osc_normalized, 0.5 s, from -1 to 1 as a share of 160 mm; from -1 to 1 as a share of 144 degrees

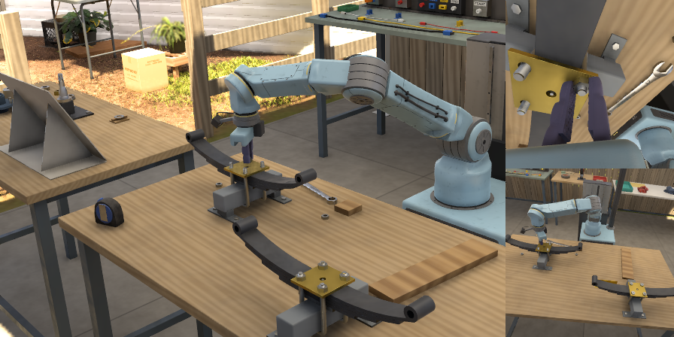R 515 -340 123, 0 -1 -100, -84 -54 0, 16. Camera 1645 1115 824, -57 -73 -37, -77 64 -7

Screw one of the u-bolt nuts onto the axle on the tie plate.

[0.000, 0.000, 0.000, 0.000, 0.000, -0.002, 0.28]
